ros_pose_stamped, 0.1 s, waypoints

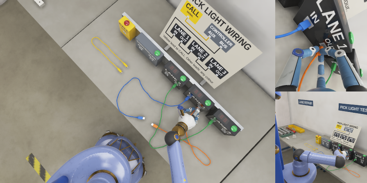R 674 -65 60, 84 -1 -54, 25 -87 42, 7, tips 0 -15 145, 3 2 141, -14 8 145. Base. Camera 390 88 1143, 11 13 -98, 72 -69 -1
pose: {position: {x: 0.6736, y: -0.0655, z: 0.0602}, orientation: {x: 0.849, y: 0.219, z: 0.464, w: 0.126}}
gripper: {position: 0.0071}
thumb: {thumb_x: 0.0000, thumb_y: -0.0145, thumb_z: 0.1454}
index: {index_x: 0.0033, index_y: 0.0018, index_z: 0.1411}
middle: {middle_x: -0.0143, middle_y: 0.0080, middle_z: 0.1454}
base: {forward: 0.0000, left: 0.0000, turn_left: 0.000}

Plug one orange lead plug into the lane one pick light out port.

pose: {position: {x: 0.6765, y: -0.0661, z: 0.0600}, orientation: {x: 0.848, y: 0.219, z: 0.465, w: 0.127}}
gripper: {position: 0.0000}
thumb: {thumb_x: -0.0010, thumb_y: 0.0019, thumb_z: 0.1364}
index: {index_x: -0.0065, index_y: -0.0036, index_z: 0.1341}
middle: {middle_x: 0.0037, middle_y: -0.0081, middle_z: 0.1329}
